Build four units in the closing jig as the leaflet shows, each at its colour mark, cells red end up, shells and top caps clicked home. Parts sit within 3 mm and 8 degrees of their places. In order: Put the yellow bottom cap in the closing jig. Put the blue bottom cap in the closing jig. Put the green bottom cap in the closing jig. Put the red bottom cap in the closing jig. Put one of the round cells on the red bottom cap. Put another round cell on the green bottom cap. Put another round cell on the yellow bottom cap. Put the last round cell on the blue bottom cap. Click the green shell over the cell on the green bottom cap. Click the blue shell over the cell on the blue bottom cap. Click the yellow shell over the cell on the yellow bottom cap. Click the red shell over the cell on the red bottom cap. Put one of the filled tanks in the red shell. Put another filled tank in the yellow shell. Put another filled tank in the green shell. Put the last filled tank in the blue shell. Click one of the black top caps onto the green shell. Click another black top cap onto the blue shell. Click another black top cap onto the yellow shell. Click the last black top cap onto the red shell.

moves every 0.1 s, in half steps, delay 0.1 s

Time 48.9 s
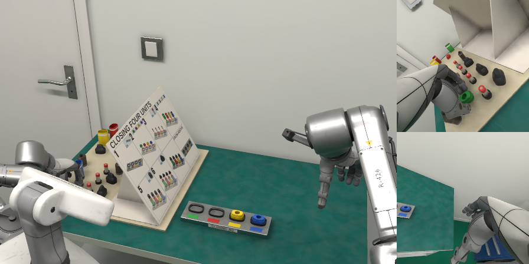C530 R576660464500600500567500574104t509490633i525612635m507613635r489613631e575649369 L395732555502600504451505413030t515473634i526427635m507427635r489457571e310661481

Lt500497500i500504500m500504500
Lt500497500i500504500m500504500
Lt501497500i500504500m500504500
Lt500499500i499501500m500501500
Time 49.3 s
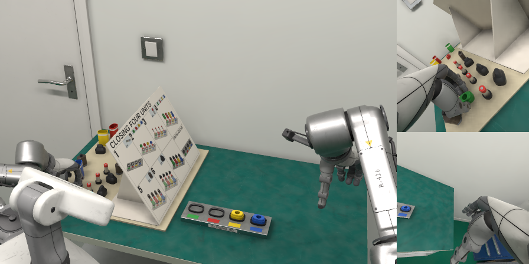C530 R576660464500600500567500574104t509490633i525612635m507613635r489613631e575649369 L395732555502600504451505413022t515470634i526432635m507432635r489457571e310661481

L501494498t500493499i499502499m500502499r500500499
L502474501r500500497e501506503
L505452510500502500500t500493498i500504499m500504499
L514436530500504500500t500493498i500505499m500505498r500500497
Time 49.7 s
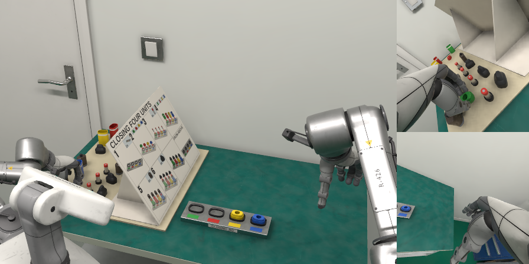C530 R576660464500600500567500574104t509490633i525612635m507613635r489613631e575649369 L395728556502600504451505413019t516467634i525432635m507432635r489457569e310662481

L523432549500504500500t500492498r500500497
L531430563500506500500t500490498i499505499m499505498r500500497
L532432571502510501500t500489497r500499497e535484561
L535432575502514501500t501488496i499506498m500506498e541484565
